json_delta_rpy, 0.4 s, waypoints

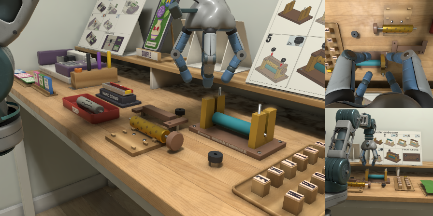R 586 -251 146, 0 -1 -100, 75 66 0, 62, tips 0 -41 157, 40 0 157, 0 40 157, -40 0 157. Base. Camera 87 -639 280, 65 69 -32, 73 -69 1

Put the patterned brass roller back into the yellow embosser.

{"arm": {"position": {"x": -72.7, "y": 79.4, "z": -31.3}, "rotation": {"roll": 0.3, "pitch": 0.4, "yaw": 0.0}, "thumb": {"thumb_x": 0.0, "thumb_y": -0.1, "thumb_z": 0.0}, "index": {"index_x": -0.1, "index_y": 0.0, "index_z": 0.0}, "middle": {"middle_x": 0.0, "middle_y": 0.5, "middle_z": -0.1}, "ring": {"ring_x": -0.9, "ring_y": 0.0, "ring_z": -0.1}}}
